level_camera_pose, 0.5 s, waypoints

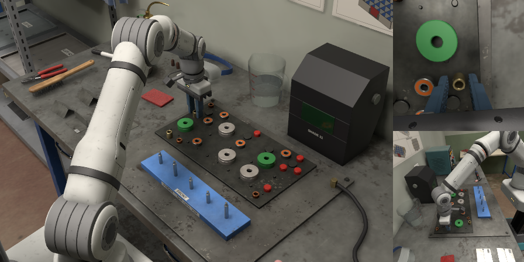R -51 883 1247, 0 100 0, -64 0 77, 28. Base. Camera 1823, -3 61 79, 100 5 0
R487721562500600500436500577028 B500500500

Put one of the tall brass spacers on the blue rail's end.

R487721562500600500436500577000
